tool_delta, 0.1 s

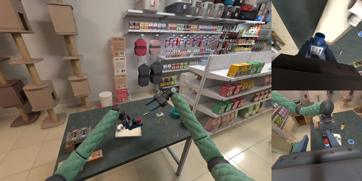R 102 453 642, -86 41 -31, -37 -7 93, 60. L -49 663 660, 41 90 12, -21 -3 98, 49. Camera 800, 0 44 90, 100 0 0

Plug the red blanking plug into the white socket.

R500500499 L519529524505512507490
